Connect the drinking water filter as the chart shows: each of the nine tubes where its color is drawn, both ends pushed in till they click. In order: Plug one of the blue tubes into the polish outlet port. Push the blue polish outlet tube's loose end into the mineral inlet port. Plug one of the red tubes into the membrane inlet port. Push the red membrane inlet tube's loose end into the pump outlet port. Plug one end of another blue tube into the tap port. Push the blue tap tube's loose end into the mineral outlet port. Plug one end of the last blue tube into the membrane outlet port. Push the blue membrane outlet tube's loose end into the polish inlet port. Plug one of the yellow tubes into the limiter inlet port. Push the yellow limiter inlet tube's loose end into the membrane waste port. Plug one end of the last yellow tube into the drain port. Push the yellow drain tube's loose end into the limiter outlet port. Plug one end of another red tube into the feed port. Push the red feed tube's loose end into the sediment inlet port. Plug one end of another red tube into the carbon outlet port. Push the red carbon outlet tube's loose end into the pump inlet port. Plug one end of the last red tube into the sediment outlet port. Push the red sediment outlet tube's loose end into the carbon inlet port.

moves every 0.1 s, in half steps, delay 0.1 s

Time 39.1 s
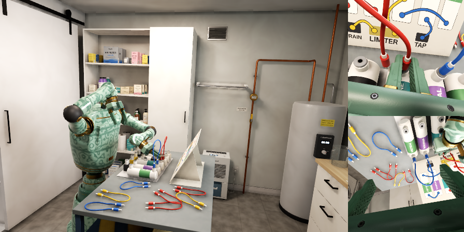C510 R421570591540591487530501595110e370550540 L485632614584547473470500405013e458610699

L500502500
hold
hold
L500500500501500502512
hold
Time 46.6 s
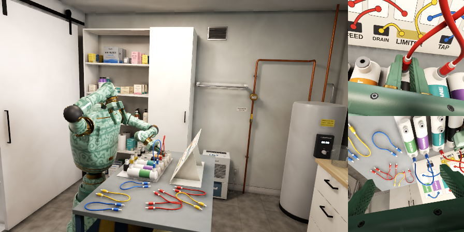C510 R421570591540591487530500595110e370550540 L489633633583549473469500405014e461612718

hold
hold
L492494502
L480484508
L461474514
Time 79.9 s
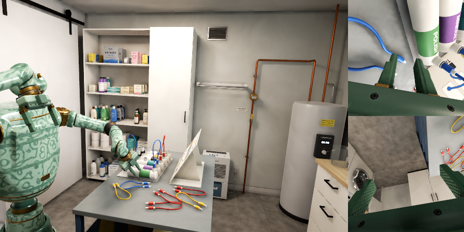C510 R377551464541591491522500598110e323528411 L453639565543583536558444560029e400586612

L509504482473472487500
L509504482473474487500
L508504485476474489500
L510500484476474489500
L510500484473474487500
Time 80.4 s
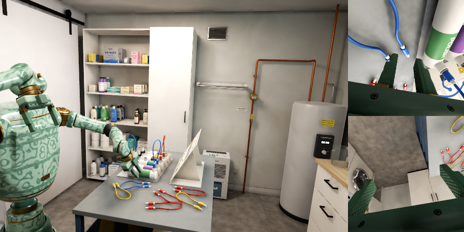C510 R377551464541591491522500598110e323528411 L456640560544586526531458585029e399588611

L510500486473474487500
L510500486474474489500
L512498486474474489500
L512498486474474489500
L512498486474474489500
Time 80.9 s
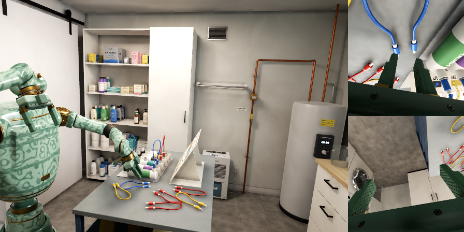C510 R377551464541591491522500598110e323528411 L459640557547587517508477597029e399590611

L512500486472472490500
L509504489475474493500
L508506491479478494500
L505506494486486496500
hold
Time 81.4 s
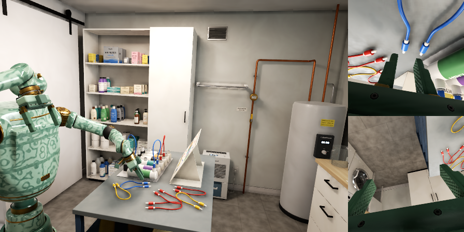C510 R377551464541591491522500598110e323528411 L462641554550586509485499599029e398592611

hold
hold
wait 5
L506510500500498500500
L515522502
L520534502501498502500
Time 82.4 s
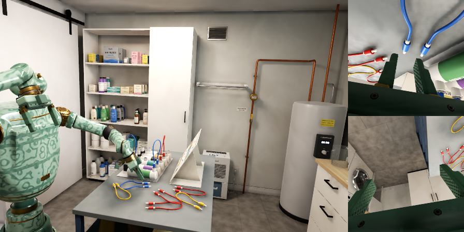C510 R377551464541591491522500598110e323528411 L462642554550586509483500599029e397593611

L520538502
L513530500500498500500
L504516501
L500510500
L500510500
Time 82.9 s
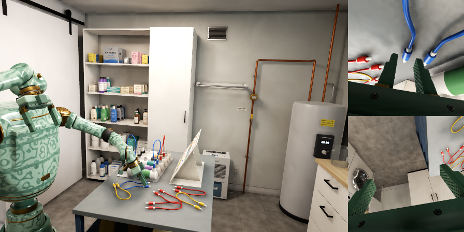C510 R377551464541591491522500598110e323528411 L466650554549587510482500598029e397596607

L500510500
L500510500
L501510502
L501510502
L500510500
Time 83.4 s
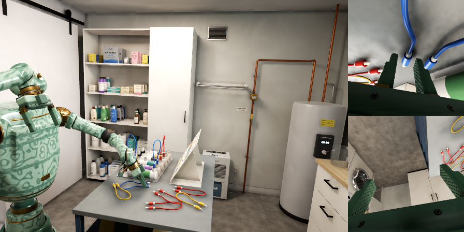C510 R377551464541591491522500598110e323528411 L467653554549586510482500598029e397597607

L500510500
L498508501
L498506501
hold
L500504500
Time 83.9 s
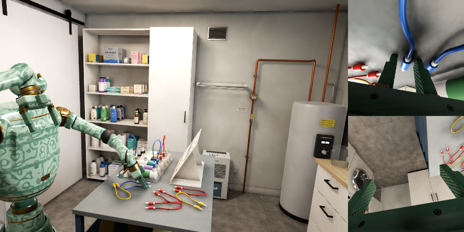C510 R377551464541591491522500598110e323528411 L467655554550586509482500598029e396598606

hold
L500504500500500500472
hold
L499504503501500502500
L499504504
hold
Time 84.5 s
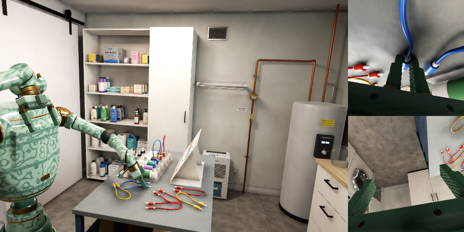C510 R377551464541591491522500598110e323528411 L467655553549586509482500598014e396598606

hold
L500480506e507486508
L500454508e509474516
L502420512e511462522
L503396518
L503388524498496501500
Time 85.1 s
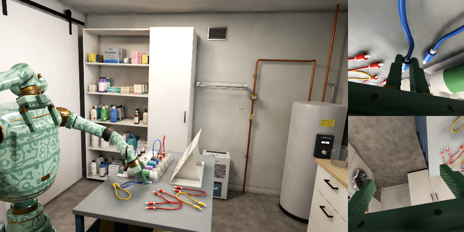C510 R377551464541591491522500598110e323528411 L467646555549587509482500598014e398593609

L503388529494494502500
L502390533490488503500
L502390539487482504500
L500394542483480505500
L499394544481478506500
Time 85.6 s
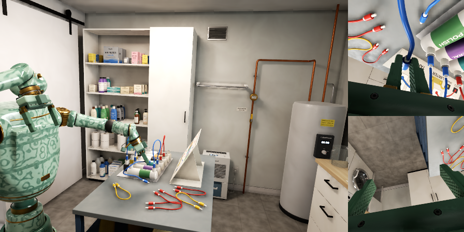C510 R377551464541591491522500598110e323528411 L468617563547588507474507596014e399581617

L497396551480476508500
L496398556480474508500
L496402560480472508500
L494406563478470509500
L494412569478470509500
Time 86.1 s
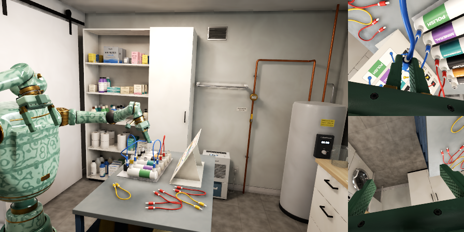C510 R377551464541591491522500598110e323528411 L467588578540592499451523584014e397565627

L492420569478470509500
L490428570478468509500
L490438570478468509500
L489446571478466509500
L489454571480466508500
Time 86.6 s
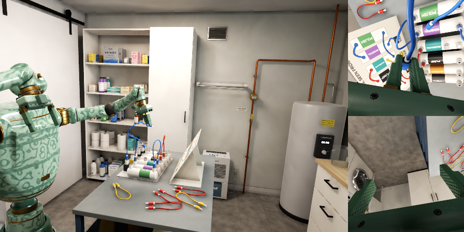C510 R377551464541591491522500598110e323528411 L465571595534593491430532563014e393556634

L488464569482468508500
L488470569480468508500
L487478567480466508500
L487486565482466508500
L486494563481468506500
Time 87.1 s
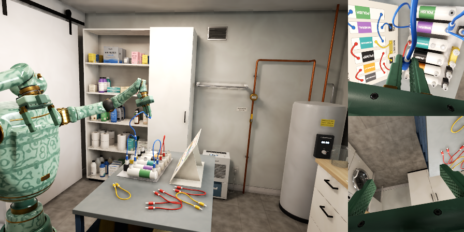C510 R377551464541591491522500598110e323528411 L462562613531593482412535532014e388551641

L486500561481468506500
L483508560481466506500
L482516558480466504500
L483524552478468503500
L484532549478468503500
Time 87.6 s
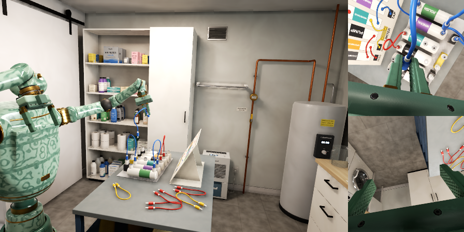C510 R377551464541591491522500598110e323528411 L458563629532591475406533497014e380553649

L485540545478466503500
L483546539477466501500
L482554531479468498500
L482558524478470496500
L484558517478474496500
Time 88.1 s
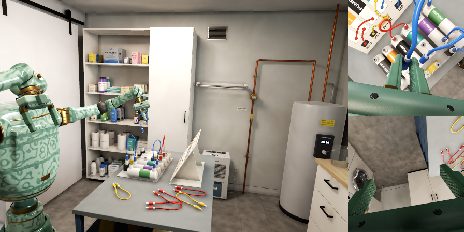C510 R377551464541591491522500598110e323528411 L454576641541585468412527460014e365561662

L487552511480478496500
L491530505489488497500
L496510501
hold
L499500498500500500500
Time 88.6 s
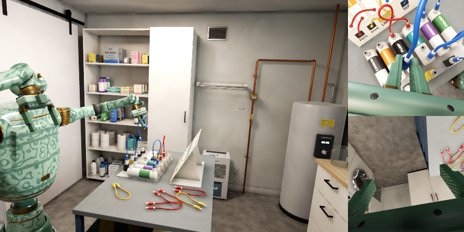C510 R377551464541591491522500598110e323528411 L452585643547580464419523446014e357563666

hold
hold
hold
hold
Re500500500 Le504508499
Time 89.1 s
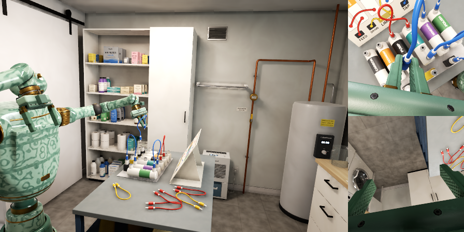C510 R377551464541591491522500598110e323528411 L452585643547580464419523446014e357563666

hold
Re500500500 Le506514498
hold
Le507518496
L500496500e511520495
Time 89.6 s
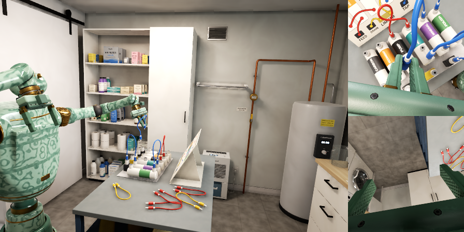C510 R377551464541591491522500598110e323528411 L452585643547580464419523446014e358566666

Le513524494
Le510526493
Le516530491
Le519534488
Le522542483
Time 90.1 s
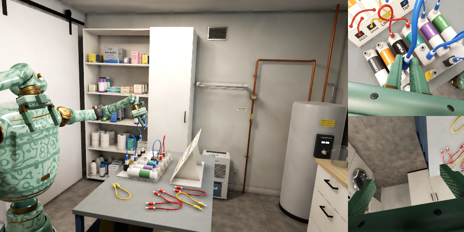C510 R377551464541591491522500598110e323528411 L452585643547580464419523446014e361572664

hold
Le508514493
hold
hold
hold
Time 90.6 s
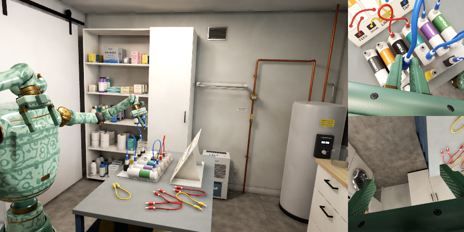C510 R377551464541591491522500598110e323528411 L452585643547580464419523446014e364578661

L504514499495496497500
L511534495490490495500
L520562490486486494500e484544497
L529580487481484491500e489566487
L531588480476484491500e488576481
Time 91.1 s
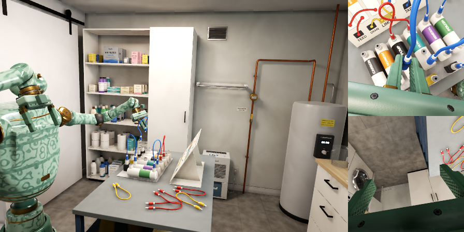C510 R377551464541591491522500598110e323528411 L454592642552577462423522440014e362583661

L523584474474482489500e482582476
L509574468474480489500e471584474
L495562464472480490500
L477550459471480488500
L462540458472482490500
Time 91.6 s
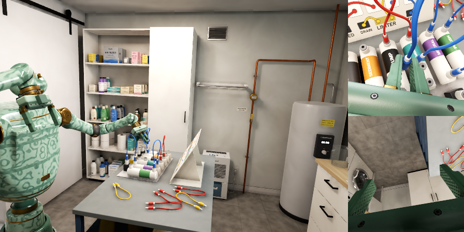C510 R377551464541591491522500598110e323528411 L459613635565562455436511424014e355604655

L453530462479486492500
L455524470486492494500
L468522479491496497500
L484520488
L494512495
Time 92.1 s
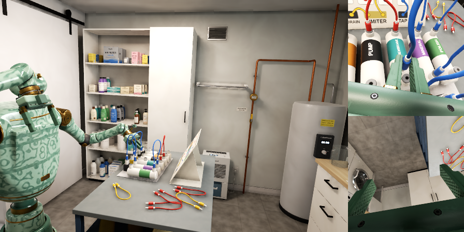C510 R377551464541591491522500598110e323528411 L449621626574549453446501416014e340619649

L497504499
hold
hold
hold
hold
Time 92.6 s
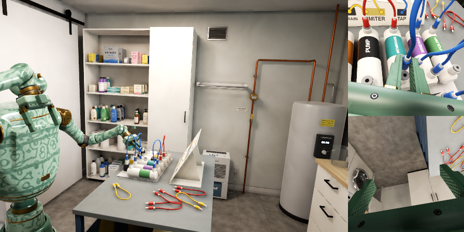C510 R377551464541591491522500598110e323528411 L448623626574549453446501416014e339620649

hold
hold
hold
hold
hold
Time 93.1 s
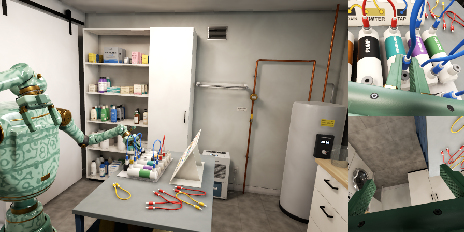C510 R377551464541591491522500598110e323528411 L448623626573549453445501416014e339620649

hold
hold
hold
hold
L495508497
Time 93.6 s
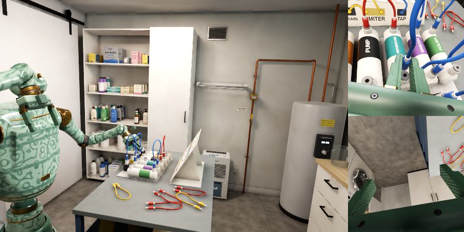C510 R377551464541591491522500598110e323528411 L448623626573549453445501416014e339620649

L492514496e491514486
L490516495497500499500
L492516494
L496516495
L501512496
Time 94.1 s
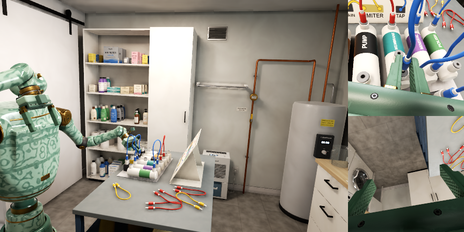C510 R377551464541591491522500598110e323528411 L446626625574548452445500416014e337623646

L503510497
L501510497
L500508500
L500510500
hold
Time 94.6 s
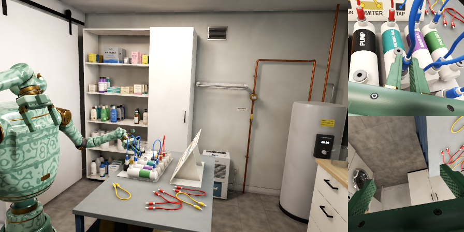C510 R377551464541591491522500598110e323528411 L447629624574548452446500416014e337624644

hold
hold
L500512500
L499522498
L499526498
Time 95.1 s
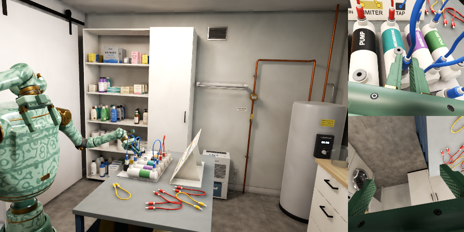C510 R377551464541591491522500598110e323528411 L447630624574547452446500416014e336624644

L500528500
L500526500
hold
L499510498
L499502498
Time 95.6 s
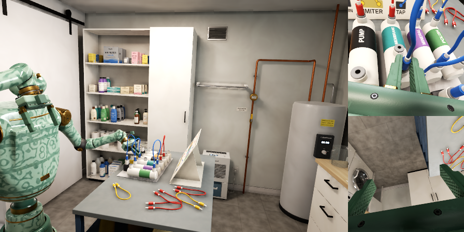C510 R377551464541591491522500598110e323528411 L447632624575546452446501416014e336625643

hold
hold
hold
hold
hold
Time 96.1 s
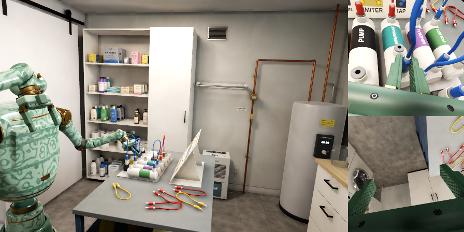C510 R377551464541591491522500598110e323528411 L447632624574547452446501416014e336625643

hold
hold
hold
hold
hold
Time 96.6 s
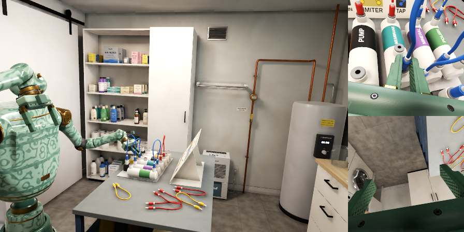C510 R377551464541591491522500598110e323528411 L447632624574547452446501416014e336625643

hold
hold
hold
hold
hold
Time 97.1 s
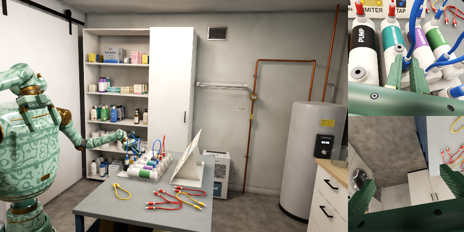C510 R377551464541591491522500598110e323528411 L447632624574547452446501416014e336625643

hold
hold
hold
hold
hold
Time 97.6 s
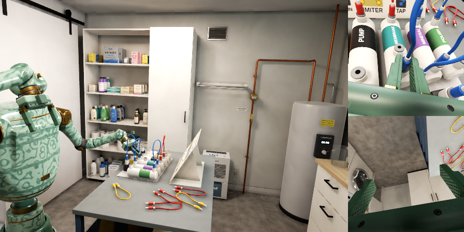C510 R377551464541591491522500598110e323528411 L447632624574547452446501416014e336625643

hold
hold
hold
hold
hold
